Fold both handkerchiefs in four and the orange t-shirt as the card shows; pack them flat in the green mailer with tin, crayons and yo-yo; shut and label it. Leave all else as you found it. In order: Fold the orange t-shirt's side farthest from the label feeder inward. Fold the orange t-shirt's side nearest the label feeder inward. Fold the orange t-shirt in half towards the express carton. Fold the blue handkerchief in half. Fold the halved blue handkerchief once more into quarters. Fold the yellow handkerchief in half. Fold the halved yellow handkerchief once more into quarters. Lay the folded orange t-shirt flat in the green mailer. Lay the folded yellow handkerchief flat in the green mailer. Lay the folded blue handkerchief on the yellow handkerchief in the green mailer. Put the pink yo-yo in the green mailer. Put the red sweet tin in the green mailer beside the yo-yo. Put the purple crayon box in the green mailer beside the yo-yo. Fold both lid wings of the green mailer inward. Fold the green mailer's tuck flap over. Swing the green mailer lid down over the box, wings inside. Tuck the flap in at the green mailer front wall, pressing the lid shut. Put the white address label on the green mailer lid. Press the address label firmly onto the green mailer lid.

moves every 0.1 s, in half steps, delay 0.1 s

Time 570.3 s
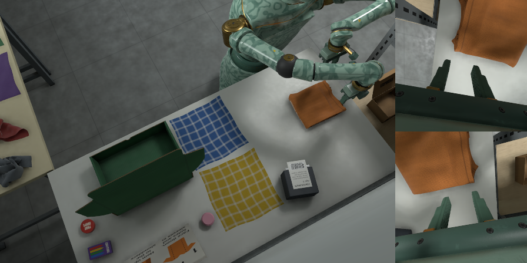C568 R640821411498600503589500545040e573778428 L626820450506599487411500455040e684760497

hold
B499495500
B497487500
B495477500
B493468500
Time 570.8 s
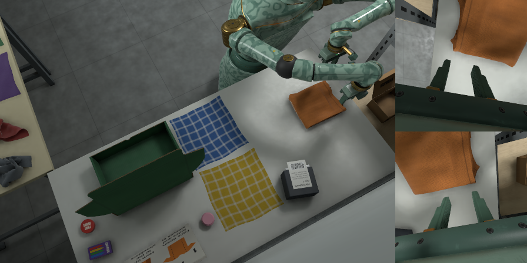C568 R639821411498600503589501545040e570778427 L625820450506599487411499455040e682760497

B491460500
B490454500
B488448501
R498498500 B487443501
B487441500
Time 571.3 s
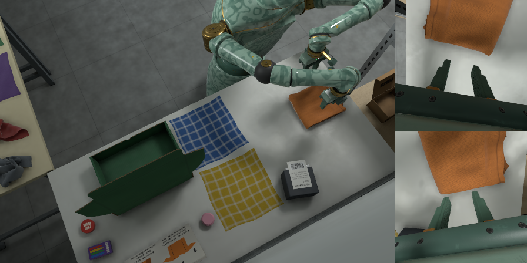C568 R616821405498600503589500545040e548778421 L602820444506599487411499455040e659760491

B487440500
B487440500
B487441500
B488445500
B489450501
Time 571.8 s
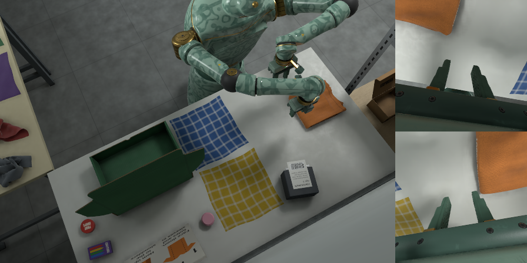C568 R583821396498600503589500545040e515778413 L569820435506599488411500455040e627760482

B490456501
B491463500
B493471500
B496480500
B498489500
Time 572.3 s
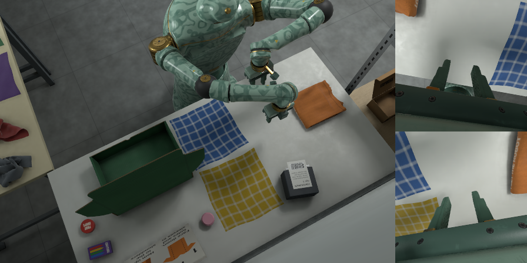C568 R560821391498600503589500545040e493778407 L546820430506599488411500455040e604760477

hold
hold
hold
hold
hold
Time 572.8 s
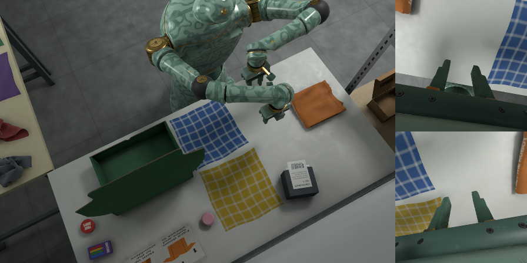C568 R558821390498600503589500545040e490778406 L544820429506599487411500455040e601760476

R485510497500500500497 L478510502502500502500
R470520489 L456520502504500501497
R461524485500500498500 L447524500504500501500
R461524487498500498500 L447524502505500503500
R463524488 L450526503
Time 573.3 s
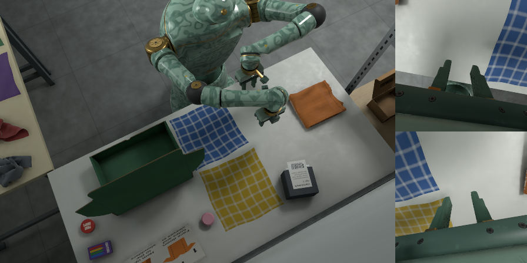C568 R553825388499600503589500545037e484780401 L536824429505599490411500455037e596760471

R463524488500500500497 L449526501502500502497
R463524488500500498500 L447524502505500503500
R463524488 L447524502505500503500
R465524488 L449524501505500503500
R463526486498500500497 L449524501505500503500
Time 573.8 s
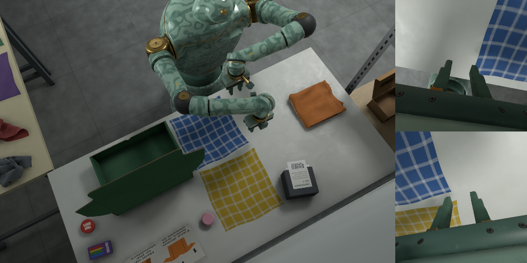C568 R543832385500600501589500545034e472785393 L522831430503600494411500455034e586761461

R463524486 L450524503504500501500
R463524488 L450524503504500501496
R463524488 L449524501503502504500
R467522488 L453524500503502504500e467526474
R480512493 L470514501502500502500
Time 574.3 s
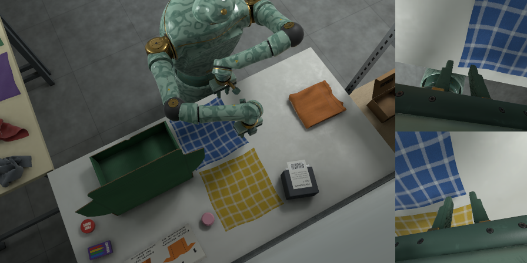C568 R533839381500600500589500545031e462789389 L508838430501600499411500455030e575765453

R492504499
hold
hold
hold
R500498502498500498500
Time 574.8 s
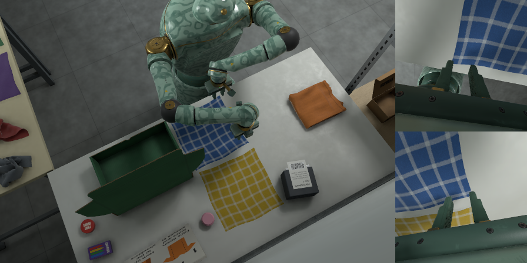C568 R530841380500600501589500545031e459790388 L504840430500600500411500455030e572767451

hold
R500498500500500500500
hold
hold
R500510500 L498510500
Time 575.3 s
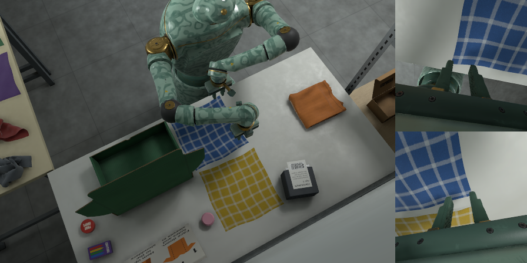C568 R530841380500600500589500545031e459790388 L504840430500600500411500455030e572767451

R500522498 L498524500
R501528496 L498530500
R501528496 L498528500
R501528496 L496526503
R501528496 L496526501
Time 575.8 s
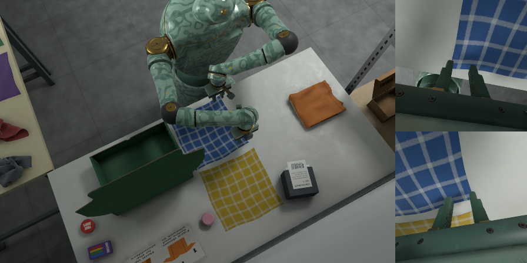C568 R530848379500600500589500545031e459794388 L504847430500600500411500455030e571771450

R500528498 L498528500
R500524498 L498526500
R500514498 L498514500
hold
R500502500500500500497
